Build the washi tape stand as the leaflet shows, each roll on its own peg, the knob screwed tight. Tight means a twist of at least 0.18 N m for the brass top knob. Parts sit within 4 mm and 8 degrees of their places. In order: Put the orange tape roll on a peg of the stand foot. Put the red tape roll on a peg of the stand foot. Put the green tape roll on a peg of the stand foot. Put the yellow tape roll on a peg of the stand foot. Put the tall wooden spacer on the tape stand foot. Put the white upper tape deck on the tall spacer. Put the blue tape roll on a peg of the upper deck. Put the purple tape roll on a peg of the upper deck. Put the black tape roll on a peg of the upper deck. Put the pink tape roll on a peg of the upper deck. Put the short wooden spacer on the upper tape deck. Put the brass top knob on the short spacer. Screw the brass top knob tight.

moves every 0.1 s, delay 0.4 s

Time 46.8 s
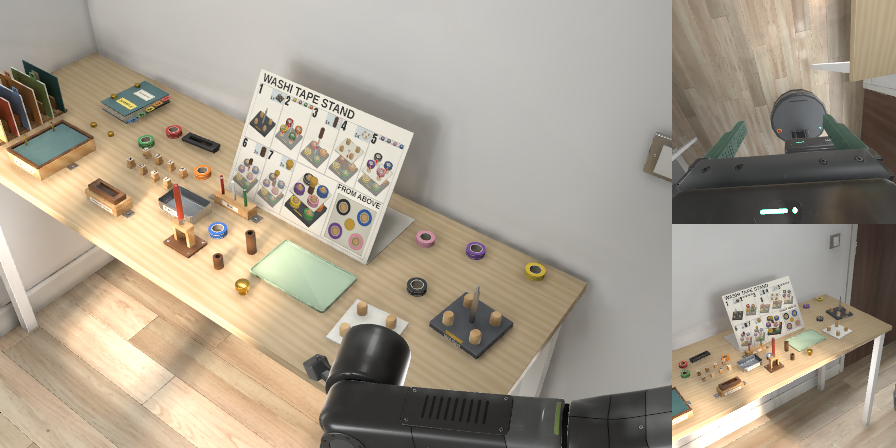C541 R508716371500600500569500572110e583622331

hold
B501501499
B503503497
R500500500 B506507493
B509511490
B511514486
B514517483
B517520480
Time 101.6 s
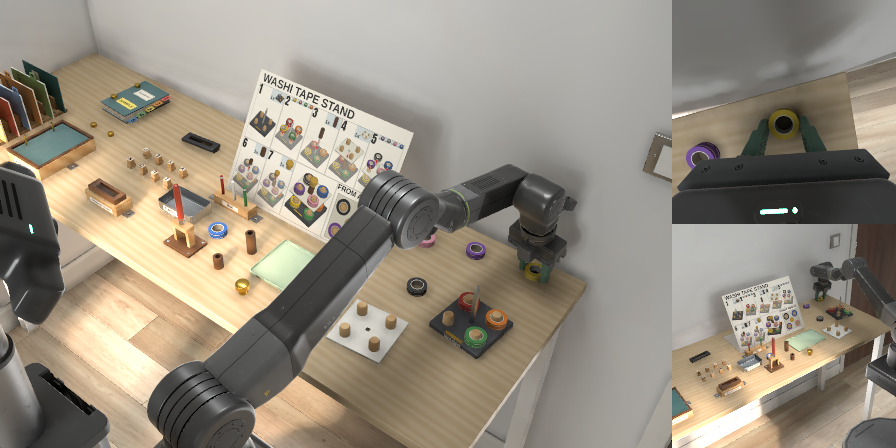C541 R607780531515598514567500426041e524690476

R498471499
R494458498
R489455496500501500500
R479456492500504500500
R468462487500507500500
R457472483500511500500
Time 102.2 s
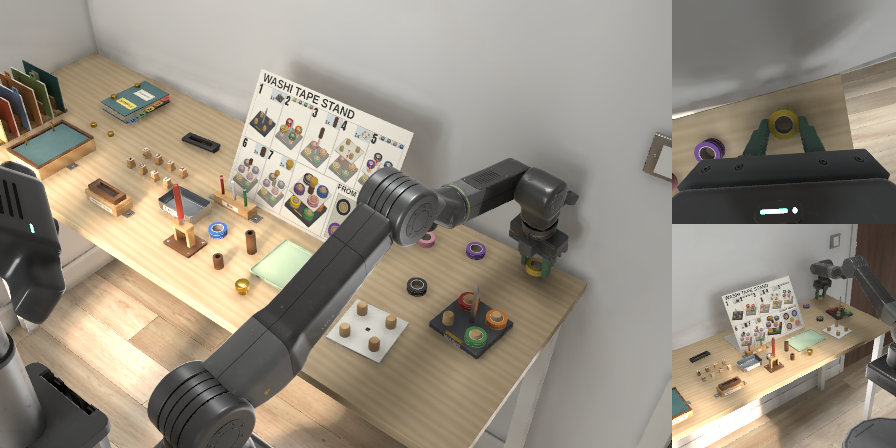C541 R607774530515598514567500426041e523687475

R449484481500513500500
R446493479500513500500
R445497476499512500500
R447499472499512501500
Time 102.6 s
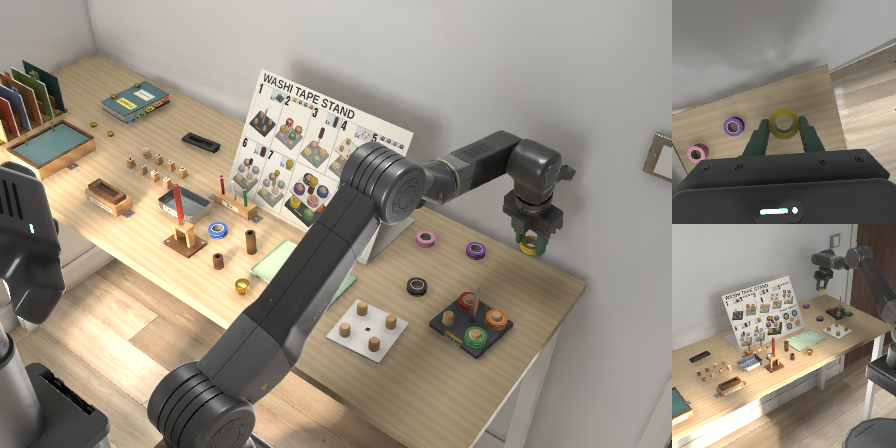C541 R598757527516598513562500422041e515670470

R451499467500513501500
R461500459500515500500
R470504453500516500500
R481517460500512501500
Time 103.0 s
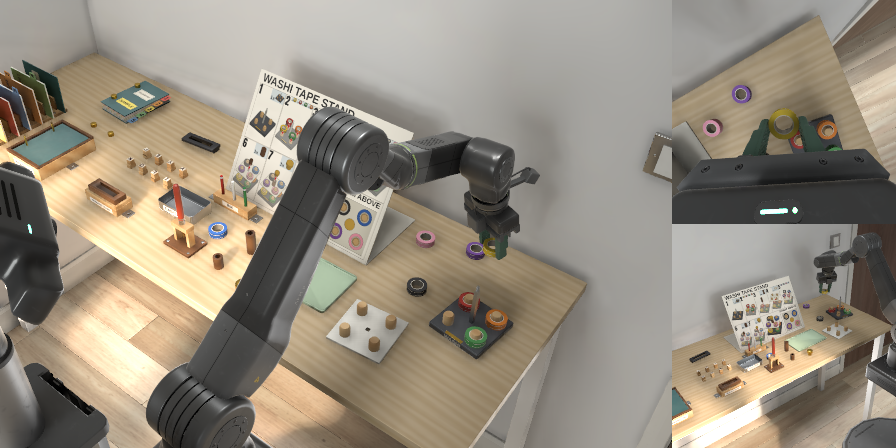C541 R576752519519598510547500411041e500651463

R490529471500507501500
R496532485499503500500
R498527494
R498516499
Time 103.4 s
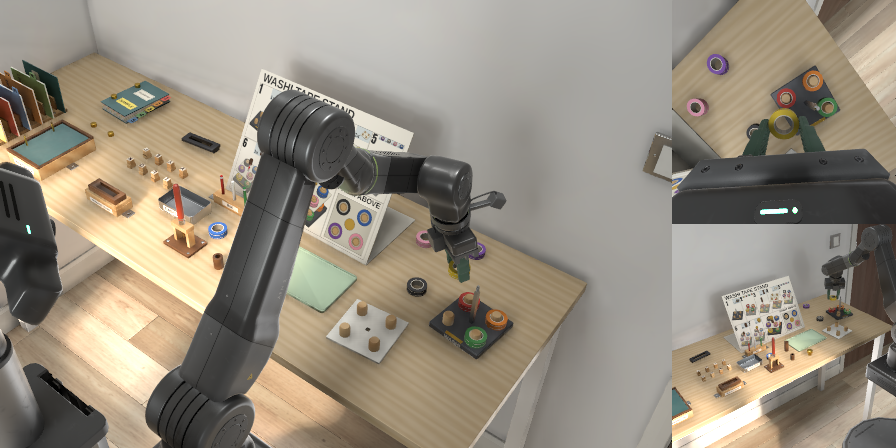C541 R558753502521598506526500404041e489639453

hold
hold
R500499500
hold
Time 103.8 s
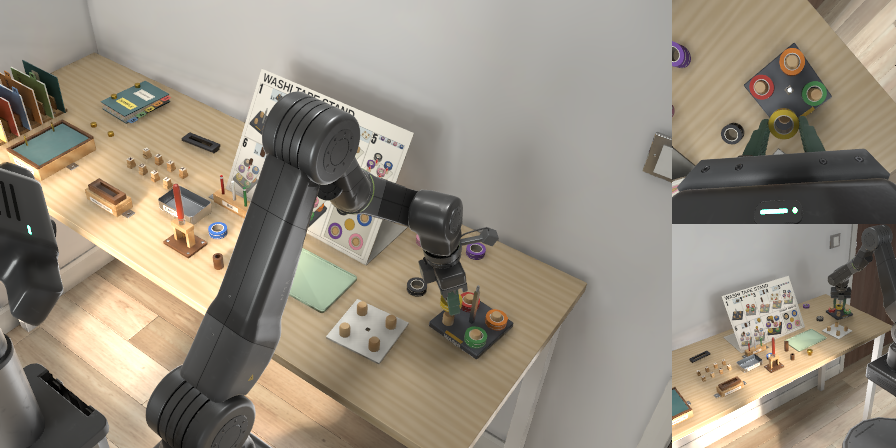C541 R556765494521598504520500402041e491642455

hold
R500499499
hold
R500500499
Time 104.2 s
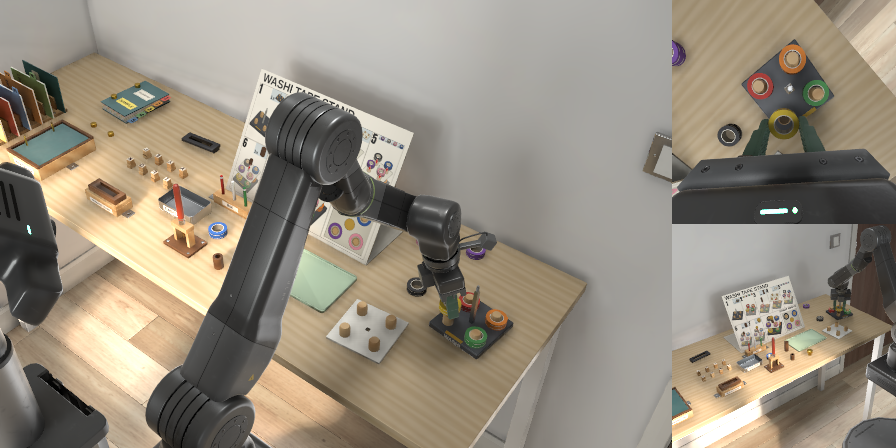C541 R556767494521598504520500402041e492642456

hold
hold
hold
hold
hold
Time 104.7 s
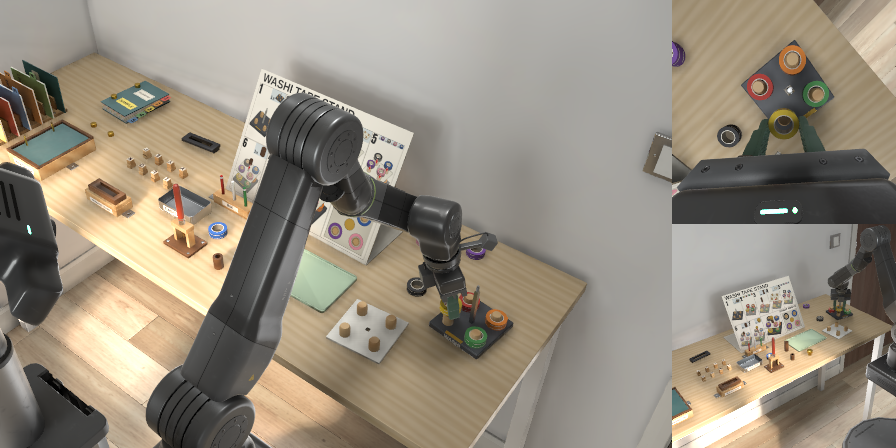C541 R556767494521598504520500402041e492642456

hold
R499505500
R498511500
R499514499
R499515499
R499515499
R499514499
R499508499
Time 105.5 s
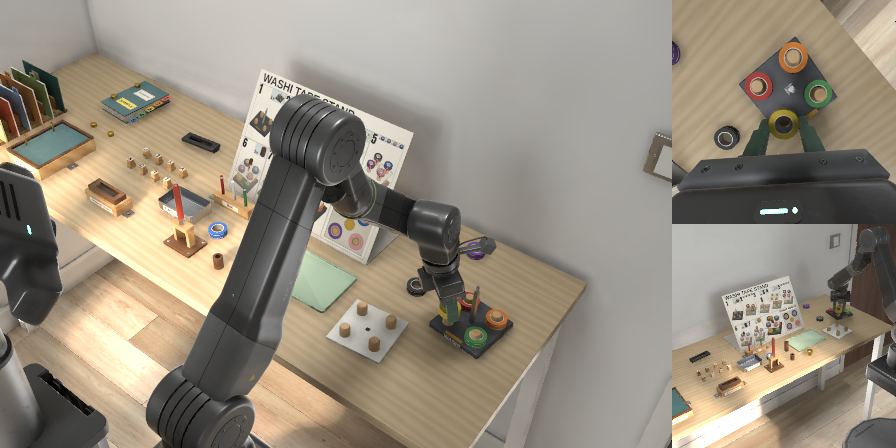C541 R556770494521598504520500402041e493643457

hold
hold
R500500500500500500511
hold
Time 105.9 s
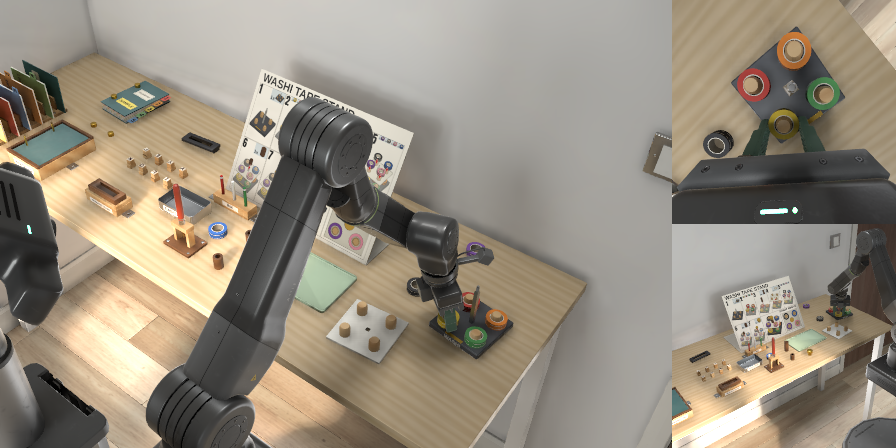C541 R556777494521598504520500402041e496647460

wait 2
R499497499
R499484499
R497470500
R488461506500498501500
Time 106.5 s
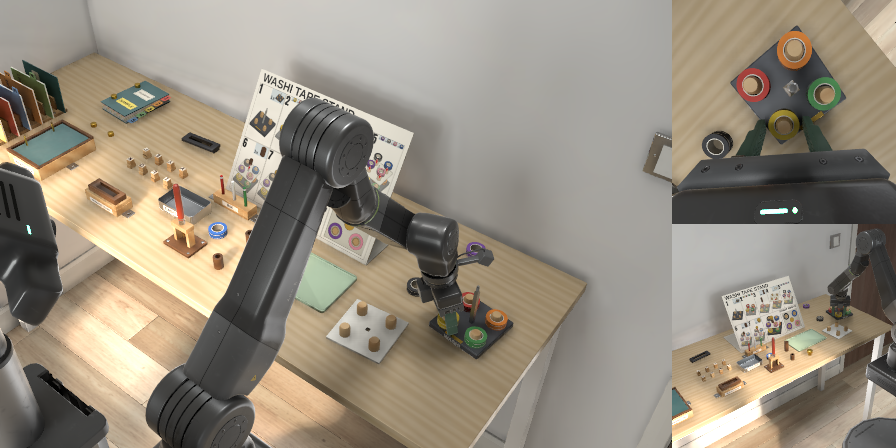C541 R556777494521598504520500402052e496647460

R476461512500495502497
R461472520500491502500
R449486526499488503500
R444494529499487503500
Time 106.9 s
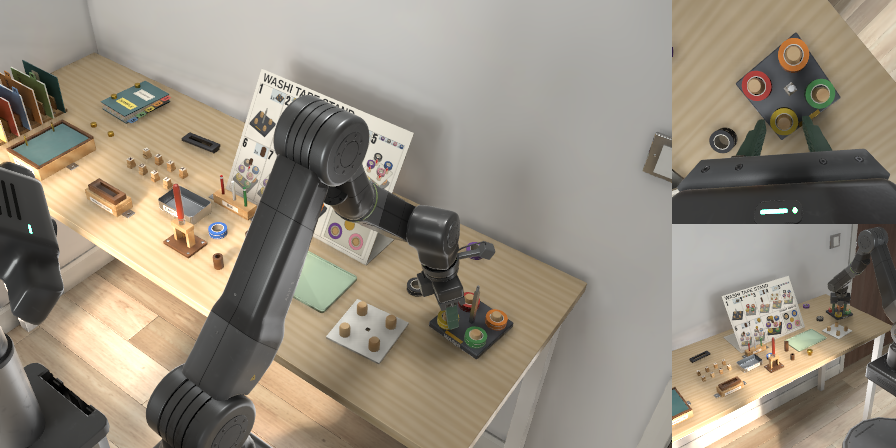C541 R555771494521598504520500402052e493644457

R444496529499488503497
R444496529499488504500
R444496529498488504500
R444496529499487503500
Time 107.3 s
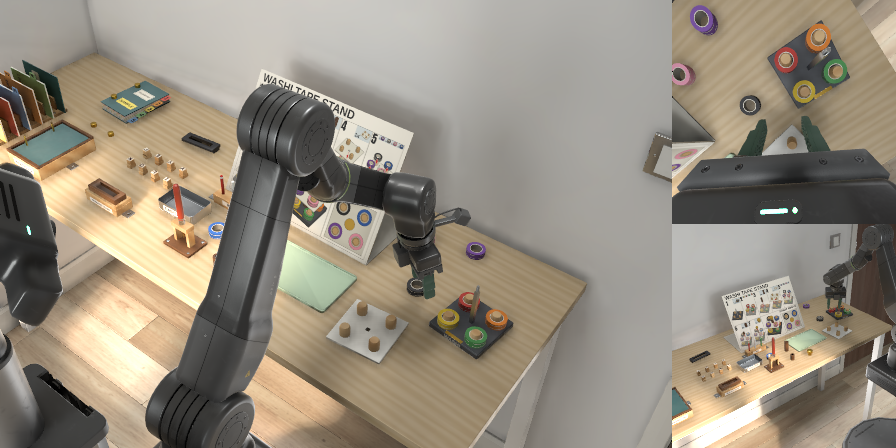C541 R540759503517598506532500405049e481637454

R443496528499487503497
R444496528498488503500
R444496528498488503500
R444496528498487504500
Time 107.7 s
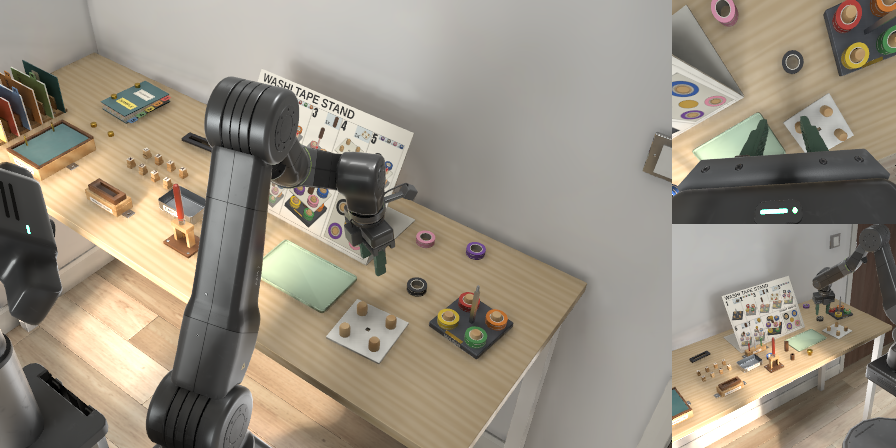C541 R516757516511599506549500413046e471636457

R445495528498487503496
R445496528498488503500
R445497528498488503500
R448500527498488503500
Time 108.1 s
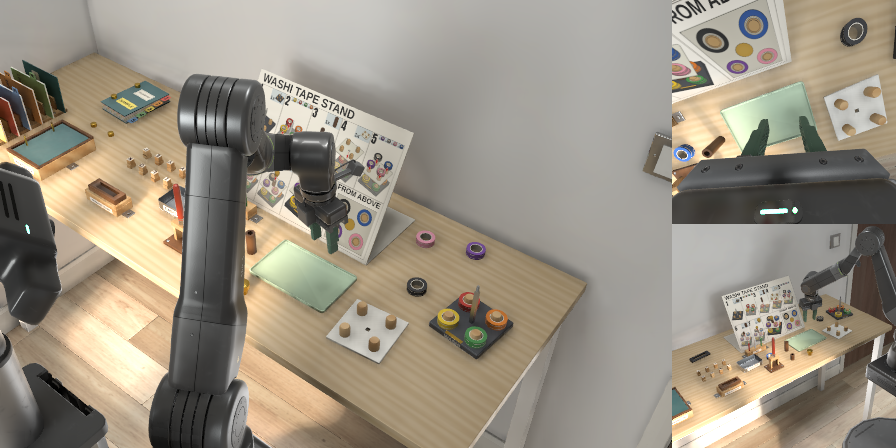C541 R492756528507600505564499423043e460637461

R453505523498489502500
R471515514499493501500
R489523505
R499517500
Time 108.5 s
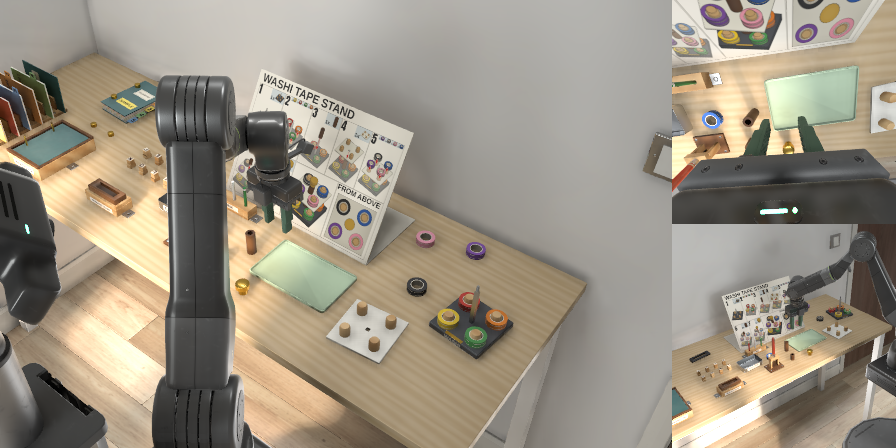C541 R468754541502600502577500437039e451640467

hold
hold
hold
hold
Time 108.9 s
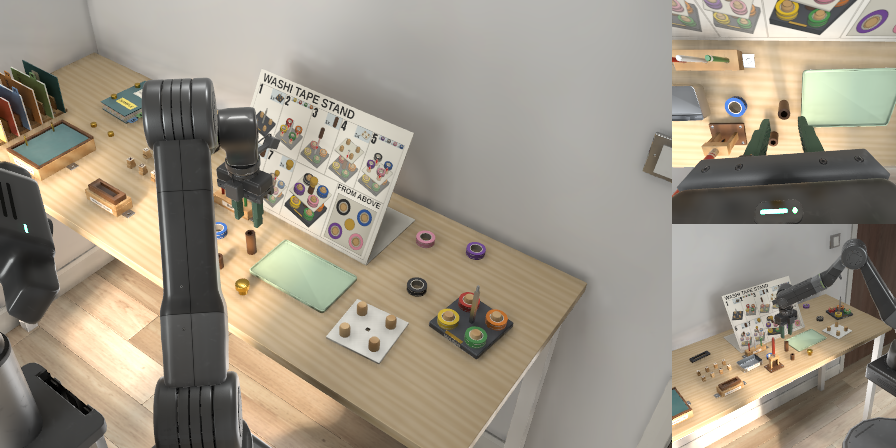C541 R455760548501600500584499445039e445646475

hold
hold
R501499498
hold
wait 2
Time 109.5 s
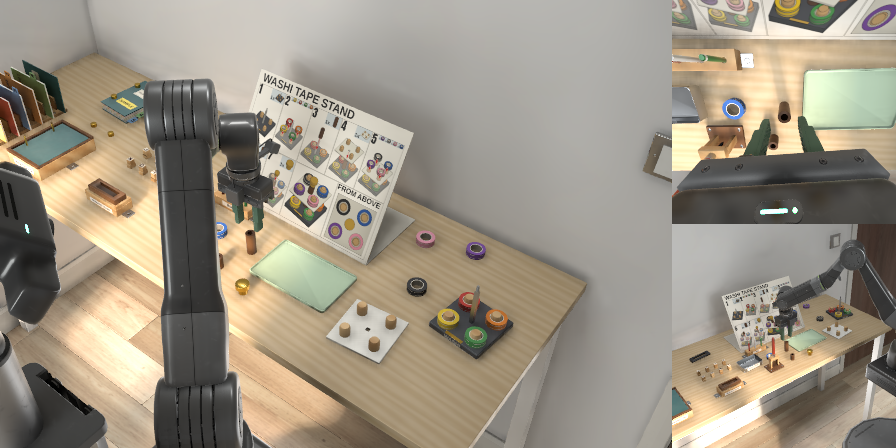C541 R455762548500600500584500445039e445646476

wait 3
R500510499
R500520499
R500525499
R500522499500500501500
R500514499
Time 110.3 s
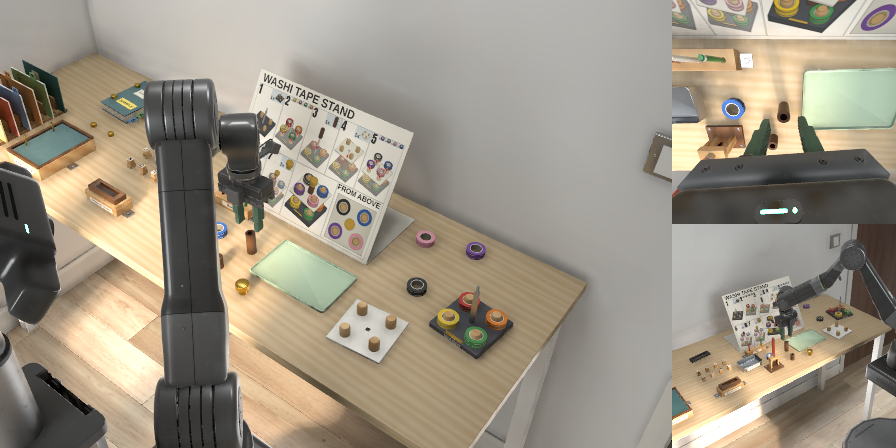C541 R455762548500600500584500445039e445646475

hold
hold
R500498498500500500476
hold
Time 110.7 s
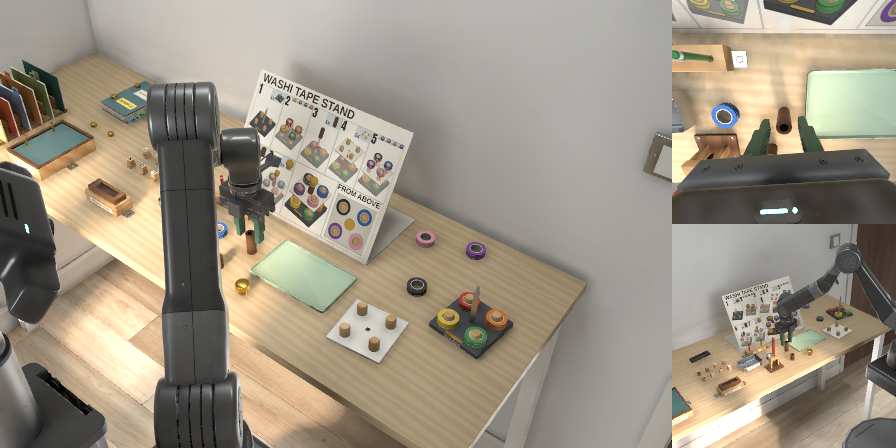C541 R455772548500600500584500445039e444650480

hold
hold
hold
hold
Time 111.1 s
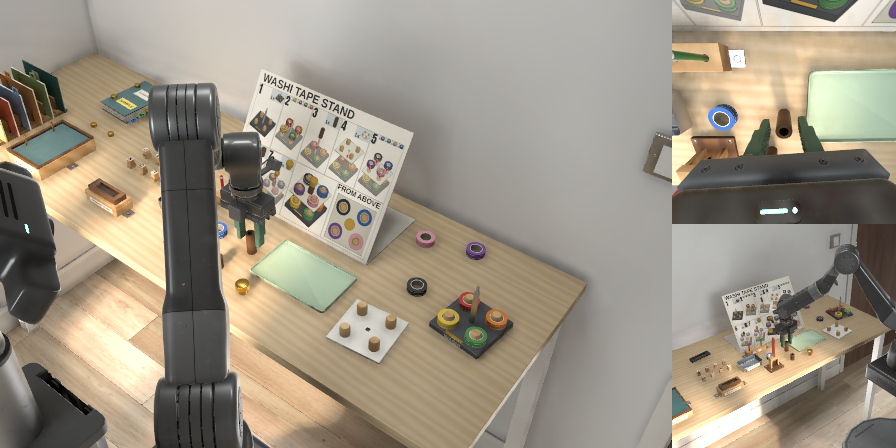C541 R455773548499600500584500445039e445651481

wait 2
R501484499
R503468498
R510457494
R519455490
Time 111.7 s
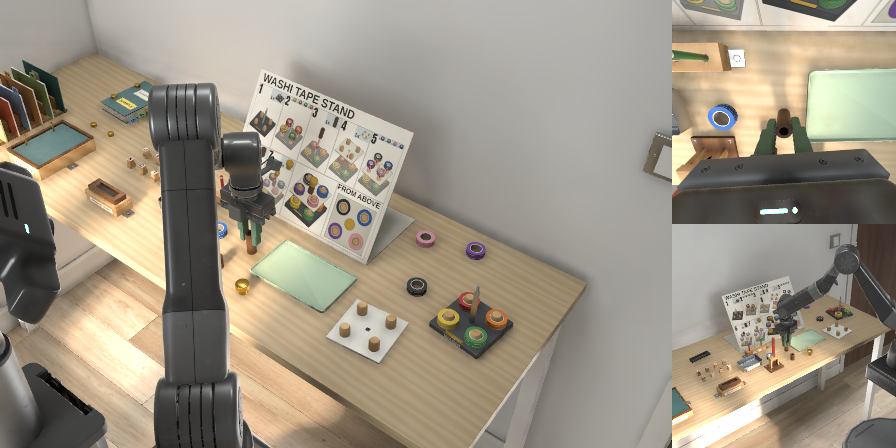C541 R455773548499600500584500445021e445651481

R533460484
R545469478
R553479474500500499500
R556486472
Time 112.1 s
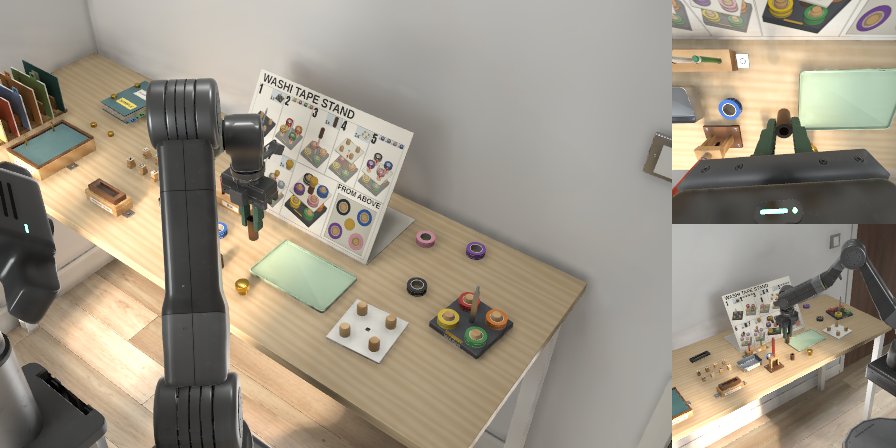C541 R458759547499600500584500445021e446646475

R556489472
R556490472
R556490472
R557489473
